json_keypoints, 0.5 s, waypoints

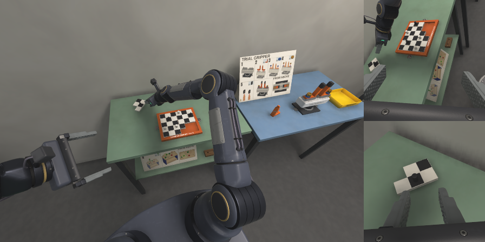R 739 -120 889, 69 36 -63, 47 -89 -1, 40. L 333 114 1115, 36 -72 -59, -90 -9 -43, 110. Camera 42 -30 1527, 57 -25 -78, -40 -92 0
{"right": {"points": [656.3, -164.0, 964.3, 724.8, -93.4, 889.1, 752.9, -146.9, 888.8]}, "left": {"points": [290.5, 200.9, 1186.2, 275.1, 108.1, 1087.4, 391.9, 120.3, 1143.2]}}

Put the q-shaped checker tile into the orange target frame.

{"right": {"points": [702.9, -114.0, 945.0, 771.8, -43.9, 869.9, 799.9, -97.4, 870.0]}, "left": {"points": [290.6, 201.9, 1186.0, 275.3, 108.9, 1087.2, 392.0, 121.1, 1143.2]}}
